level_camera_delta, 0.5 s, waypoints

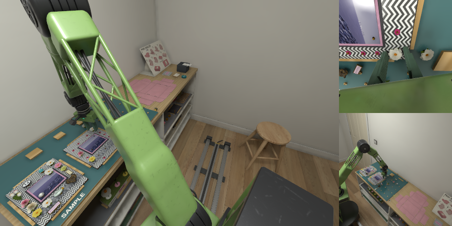R -470 641 629, 0 100 0, -98 0 17, 38. Base. Camera 671, 0 63 78, 100 0 0

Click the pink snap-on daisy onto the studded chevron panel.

R510470540501499500504 B500500500
